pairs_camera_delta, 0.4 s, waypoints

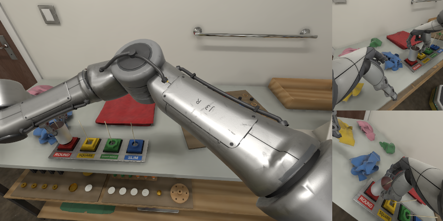R -407 58 578, 1 76 65, -9 -64 76, 43, tips 14 20 134, 25 80 135, 7 79 136, -11 47 60. L -622 69 520, 47 76 45, -30 62 -73, 104, tips 9 10 133, 25 -112 135, 7 -113 135, -11 -113 131. Base. Head -15 40. Camera 537, 0 -77 -64

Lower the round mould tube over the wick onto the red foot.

R: position x=+0 y=+16 z=+13 rotation rx=+0.0 ry=-0.1 rz=+0.0 grip=-15 thumb thumb_x=+3 thumb_y=+12 thumb_z=-2 index index_x=-1 index_y=-5 index_z=-1 middle middle_x=+0 middle_y=-7 middle_z=-2 ring ring_x=+0 ring_y=+0 ring_z=+0 | L: position x=+0 y=+0 z=+0 | base forward=+0 left=+0 turn_left=+0.0
